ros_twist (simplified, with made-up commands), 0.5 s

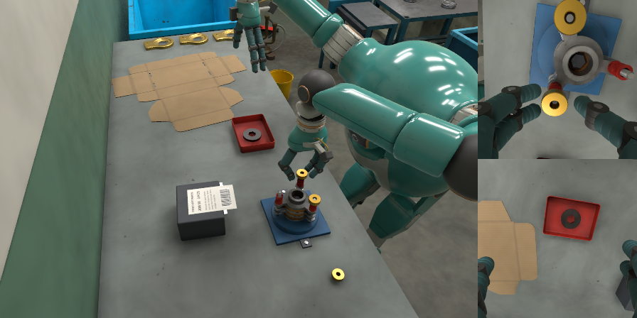R 400 -259 271, 0 0 -100, 0 100 0, 126, tips 0 -75 146, 12 74 147, -12 74 147. L 416 80 123, 1 0 -100, 100 -7 1, 33, tips 0 26 146, 12 -24 146, -12 -24 147. Base. Camera 778 530 715, -29 -66 -70, -91 42 -1

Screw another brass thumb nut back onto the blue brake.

right_twist: {linear: {x: 0.000, y: 0.000, z: 0.000}, angular: {x: 0.00, y: 0.00, z: 0.00}}
right_gripper: {position: 0.126}
right_thumb: {thumb_x: 0.000, thumb_y: 0.000, thumb_z: 0.000}
right_index: {index_x: 0.000, index_y: 0.000, index_z: 0.000}
right_middle: {middle_x: 0.000, middle_y: 0.000, middle_z: 0.000}
left_twist: {linear: {x: -0.002, y: 0.006, z: 0.001}, angular: {x: -0.01, y: 0.00, z: 2.19}}
left_gripper: {position: 0.028}
left_thumb: {thumb_x: 0.000, thumb_y: -0.010, thumb_z: 0.000}
left_index: {index_x: 0.000, index_y: 0.008, index_z: 0.000}
left_middle: {middle_x: 0.000, middle_y: 0.010, middle_z: 0.000}
cmd_vel: {linear: {x: 0.000, y: 0.000}, angular: {z: 0.000}}
